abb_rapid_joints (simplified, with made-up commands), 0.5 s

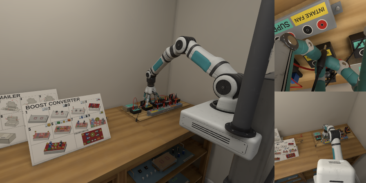R joints 9 54 76 -7 47 -18, 711 -120 115, 5 -9 -99, 97 24 2, 10, tips 0 -12 132, 106 -35 135, 8 12 132, -8 10 132, -107 -34 135. Torso joints 814. Base. Camera -198 746 570, 76 -59 -28, -61 -79 4
MoveAbsJ [8.7,54.2,75.7,-6.6,46.7,-17.9], v10, fine, tool0;
g_MoveTo 9.7;
Set_thumb [0.0,-11.8,132.0];
Set_index [106.0,-35.0,135.3];
Set_middle [8.0,11.7,132.5];
Set_ring [-7.5,10.1,131.7];
Set_little [-106.6,-34.3,134.9];
Set_torso [813.9];
Set_base [0.0,0.0,0.0];

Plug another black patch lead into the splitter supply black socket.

MoveAbsJ [12.5,53.6,74.9,-1.0,49.1,24.6], v60, fine, tool0;
g_MoveTo 7.7;
Set_thumb [0.0,-10.6,131.2];
Set_index [106.7,-34.9,134.4];
Set_middle [7.5,9.7,131.3];
Set_ring [-7.4,10.0,131.7];
Set_little [-106.4,-34.2,135.2];
Set_base [0.0,-0.1,0.0];
